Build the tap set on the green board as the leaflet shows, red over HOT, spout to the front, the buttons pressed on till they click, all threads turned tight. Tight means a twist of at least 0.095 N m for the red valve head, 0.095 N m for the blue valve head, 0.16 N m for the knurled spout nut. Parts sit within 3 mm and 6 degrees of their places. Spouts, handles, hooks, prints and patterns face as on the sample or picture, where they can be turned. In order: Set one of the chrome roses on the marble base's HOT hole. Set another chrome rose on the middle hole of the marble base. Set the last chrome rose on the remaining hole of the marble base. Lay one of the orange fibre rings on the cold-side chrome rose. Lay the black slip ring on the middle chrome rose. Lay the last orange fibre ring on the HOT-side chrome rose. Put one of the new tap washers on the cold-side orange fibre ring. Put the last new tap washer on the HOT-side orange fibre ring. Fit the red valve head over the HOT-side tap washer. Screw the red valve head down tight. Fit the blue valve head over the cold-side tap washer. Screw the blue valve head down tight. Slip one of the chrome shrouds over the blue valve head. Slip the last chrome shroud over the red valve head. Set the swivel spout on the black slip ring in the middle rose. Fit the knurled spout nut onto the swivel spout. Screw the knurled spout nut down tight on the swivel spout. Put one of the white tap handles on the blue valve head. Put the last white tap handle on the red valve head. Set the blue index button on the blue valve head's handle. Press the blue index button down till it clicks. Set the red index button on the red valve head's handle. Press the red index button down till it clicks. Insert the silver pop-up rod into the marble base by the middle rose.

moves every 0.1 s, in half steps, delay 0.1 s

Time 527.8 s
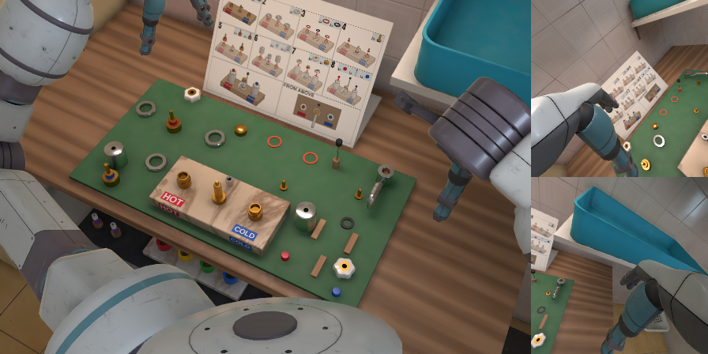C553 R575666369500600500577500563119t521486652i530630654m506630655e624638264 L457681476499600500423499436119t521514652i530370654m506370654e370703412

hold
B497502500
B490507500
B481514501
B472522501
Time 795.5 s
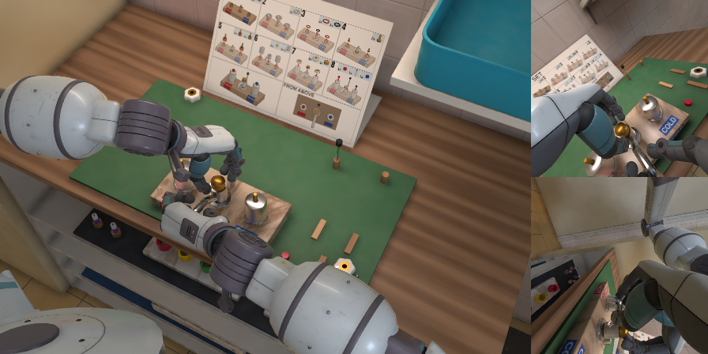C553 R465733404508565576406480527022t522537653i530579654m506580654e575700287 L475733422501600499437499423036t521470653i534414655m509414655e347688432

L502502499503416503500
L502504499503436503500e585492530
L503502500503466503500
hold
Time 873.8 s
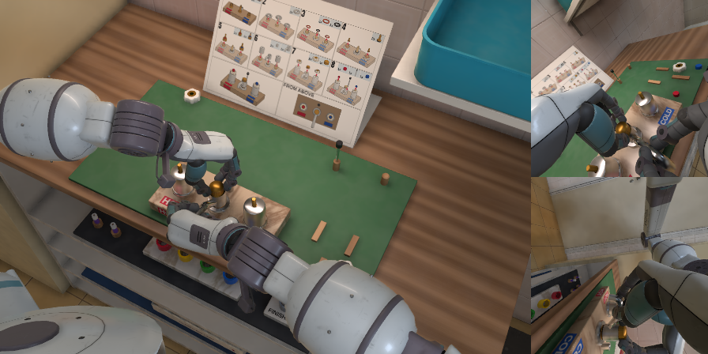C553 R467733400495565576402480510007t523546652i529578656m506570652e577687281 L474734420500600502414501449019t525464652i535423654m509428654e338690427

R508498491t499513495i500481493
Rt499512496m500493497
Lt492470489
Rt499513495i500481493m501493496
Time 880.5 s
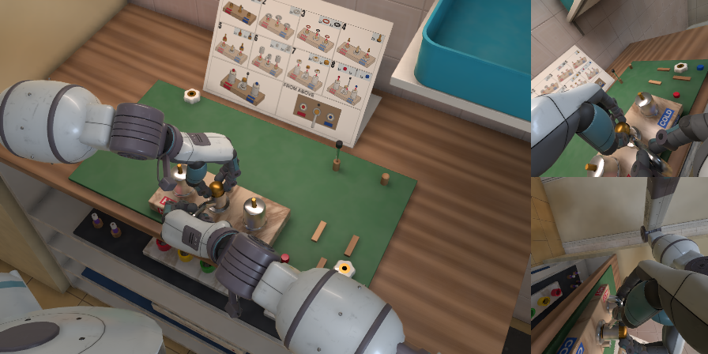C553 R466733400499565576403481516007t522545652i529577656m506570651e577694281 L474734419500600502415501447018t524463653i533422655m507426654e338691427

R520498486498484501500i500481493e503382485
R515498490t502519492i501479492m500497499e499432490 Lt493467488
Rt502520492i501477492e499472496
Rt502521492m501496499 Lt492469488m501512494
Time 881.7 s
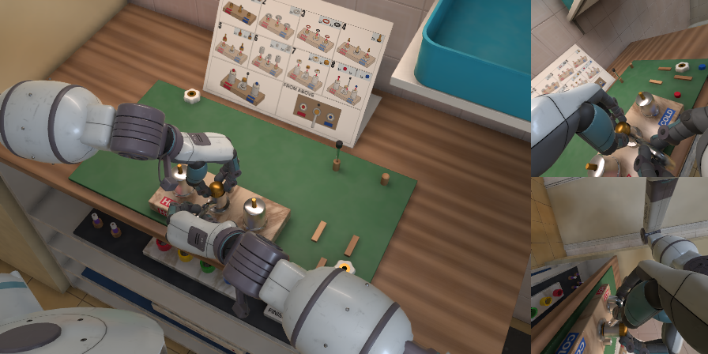C553 R466733399505566575405481523006t522544652i530573655m506569652e576706283 L474734420500600502416501446016t515462652i535423655m509427654e338691427

R474498506501524502500t503526490e473568536 Lt504474491
Lt512485496
Rt504526490i499486495 Lt518483496i497513496
R492498499501500502500 Lt518484496i497512496
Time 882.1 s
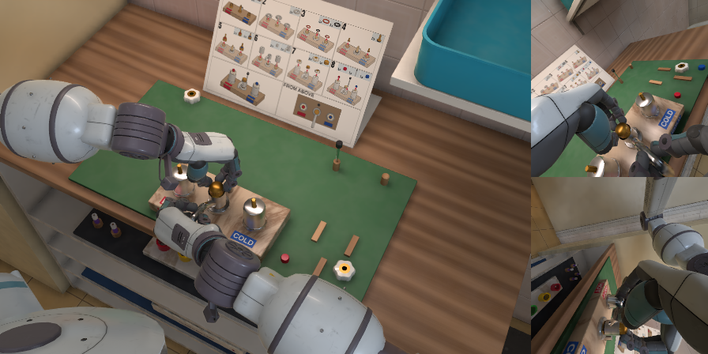C553 R464733400515566574409481536007t521543652i530572654m507569652e572714287 L475734420500600502415501447006t505453649i535425654m509428653e338691427

Lt517484496i497511496m499508496
Rt504524491i499486495 Lt517486496i497511496m499507496
L499498498500500500500t517487497
hold
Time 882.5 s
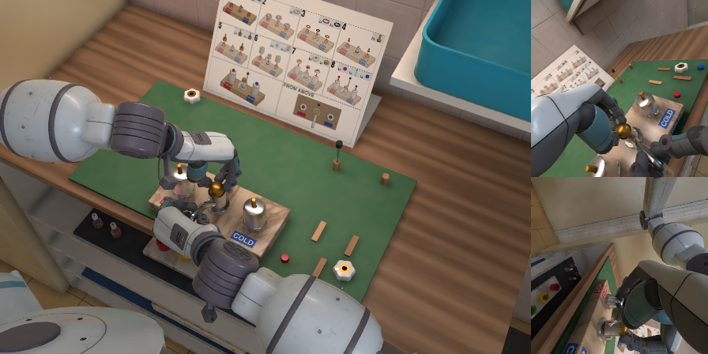C553 R464733400516565574409480536007t521544652i529573655m507569652e572715287 L474734420500600502415501448006t506453649i534424654m508429653e338691427

Rt505525491i500486495
Lt515484496i497515496m500505499
hold
L499500498
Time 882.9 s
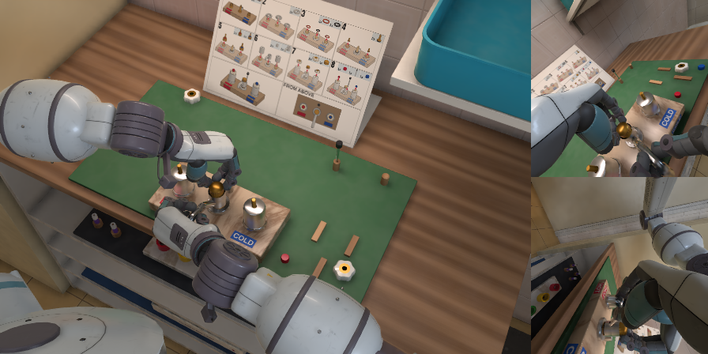C553 R464733400515565574409480536007t522544652i530573655m507569652e572715288 L474734420500600502415501448004t508454649i534424655m508434651e338691427

L499500498
R493498498 Lt514482496i497516495m500504499
hold
hold
R496498495500494500500t505523492i499486495 L501500492t513487497i498513496m500499500
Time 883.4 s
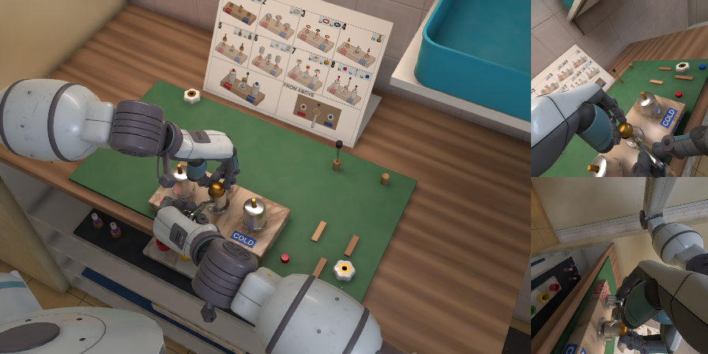C553 R464733400516565574409480536006t522544652i530573655m507569652e572715288 L474734421500600502415501447003t510453650i534424655m508436651e337691427

R499498493500488500500i499487495 L501500486t511501501i499502498m500489502
R502498490500486500500t505522492m500497499 L503500485500498500500t509513502i500493499m501481503
R505498488500484500500 L502500487498496501500t508517503i500491499m501480503
R504498489 L502500490498490501500t510517503i499491500
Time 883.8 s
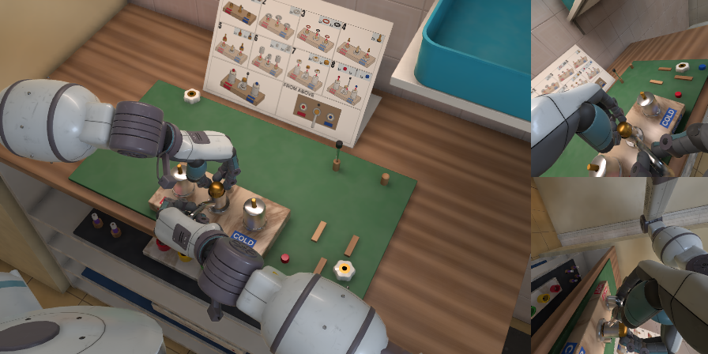C553 R464733400511565575407481530007t523545652i530576655m506570652e574710285 L474734420500600502416501446018t511460651i534420655m509423653e338691427

R501498492500494503500 L502498496500482500500t511512502i499495500
L500498497500476500500t505504500i500499500
Rt504519493m500496498 L499498498500474500500t502499500i500501500
R496498493 L500498500500472500500
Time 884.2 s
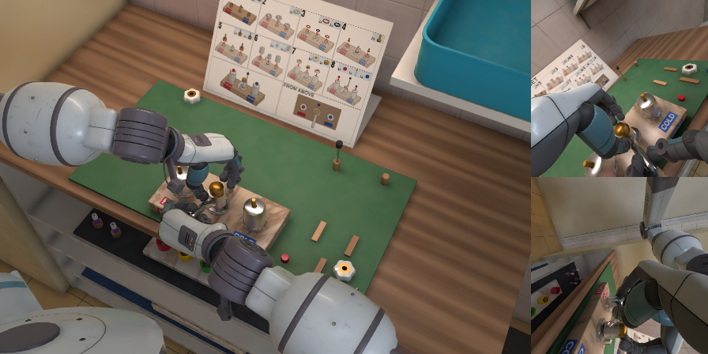C553 R465733400508565576406480527006t523546652i529576656m506570653e575709283 L474734419500600501424500436039t522474653i534413655m509414654e342691429

L502498499500472500500t499497500
L500498497503480500500t500497500
L500500497t502497500
Lt503497500
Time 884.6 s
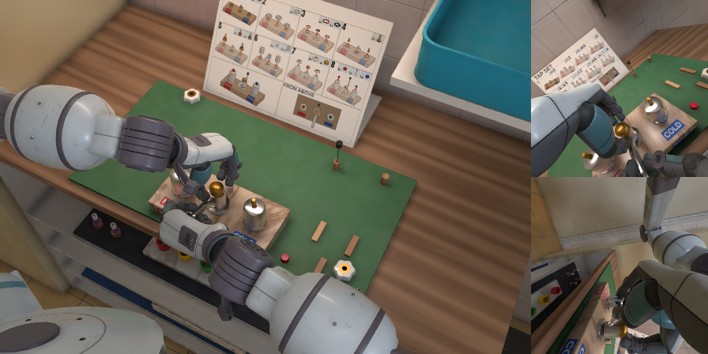C553 R465733399508565575406480527006t522546652i529576655m506570653e575709283 L474734419500600502435501424037t519471653i533414655m509414654e346692431

L500500500500500500500t504498500
Lt504497500i500501500m500501500
L500498497t502495500i500505500m500504500
L502498496t502493500i500508500m500508500
